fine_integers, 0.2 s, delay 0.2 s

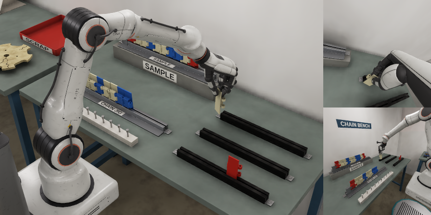R 707 -132 150, 4 -2 -100, 86 -51 4, 0, tips 22 55 177, 34 75 178, 9 76 178, -15 61 79, -31 60 72. Base. Camera -471 -874 1097, 60 53 -60, 65 -76 -2
70678,-13164,15023,27033,15291,350,0,2152,5517,17686,3427,7507,17840,869,7620,17827,-1466,6105,7944,-3135,5991,7227,0,0,0

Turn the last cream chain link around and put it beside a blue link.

67717,-9009,14967,29637,9102,83,5,2246,6817,17277,3265,6875,17617,820,6970,17532,-1501,6156,7906,-3071,5981,7227,-14,0,5
